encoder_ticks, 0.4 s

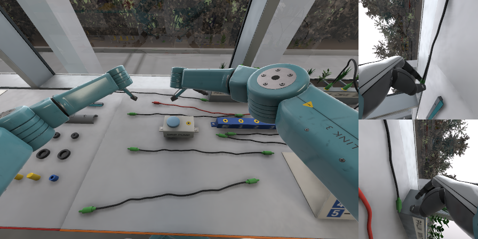R joints 103 -4 -115 49 46 -82 52, 709 -129 50, 6 -71 -71, 100 1 8, 11, tips 15 29 124, 15 67 126, 6 44 74. L joints 83 30 -73 72 12 -83 30, 711 336 50, 5 71 -71, -100 -1 -8, 2, tips 15 -34 125, 17 -58 126, 7 -44 66. Torso joints 192. Base. Head 0 50. Camera 197 0 440, 64 0 -77, 0 -100 0
3218,1998,743,2603,2576,1119,2634,11,15,29,124,15,67,126,6,44,74,2989,2386,1217,2872,2189,1105,2391,2,15,-34,125,17,-58,126,7,-44,66,192,0,0,2048,2048,2616

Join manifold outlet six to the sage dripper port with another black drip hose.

3218,1993,743,2598,2576,1119,2632,11,15,29,124,15,67,126,6,44,74,2989,2389,1218,2872,2190,1108,2391,0,16,-42,123,17,-51,124,7,-44,65,192,0,22,2040,2048,2616
